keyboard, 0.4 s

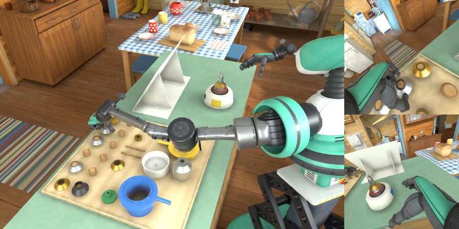R 412 719 1254, -57 65 -50, -68 -4 73, 96, tips 15 -12 123, 21 106 124, 4 106 125, -13 107 122, -28 104 102. L -307 834 932, 14 98 15, 82 -2 -58, 35, tips 15 -12 112, 15 -82 113, 6 -43 75, -10 -40 66, -21 -39 60. Base. Camera 858, 0 63 78, 100 0 0

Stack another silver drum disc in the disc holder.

L> f8 x1
